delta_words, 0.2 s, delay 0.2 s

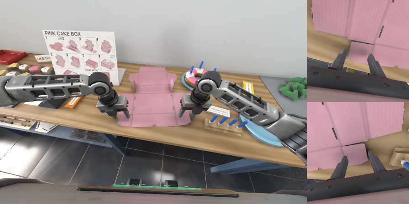R 165 440 265, -10 99 0, 99 10 2, 55. L -156 441 258, 10 100 0, 99 -10 2, 55. Base. Head 2 52. Camera 478, 0 79 62, 100 0 0

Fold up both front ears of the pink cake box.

R left 11 down 10 tipleft 5 L right 11 down 10 away 1 tipright 5
